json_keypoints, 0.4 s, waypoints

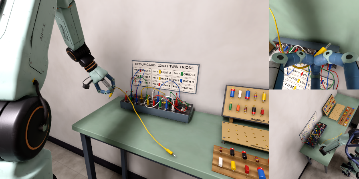R 414 217 154, 43 -34 -84, 45 88 -13, 0, tips 0 -7 132, 7 3 129, -6 7 133. Base. Camera -66 -344 428, 71 61 -34, 64 -76 -3
{"arm": {"points": [363.2, 258.4, 254.4, 409.9, 208.5, 155.2, 419.0, 226.3, 152.6], "thumb": [0.0, -7.4, 132.3], "index": [7.2, 3.4, 129.0], "middle": [-5.6, 7.0, 133.4]}, "base": [0.0, 0.0, 0.000]}

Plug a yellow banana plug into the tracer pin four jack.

{"arm": {"points": [403.8, 251.4, 237.7, 480.2, 178.6, 179.7, 487.8, 195.5, 172.1], "thumb": [0.0, 2.6, 125.3], "index": [-0.2, 0.1, 123.6], "middle": [8.0, -4.3, 120.4]}}
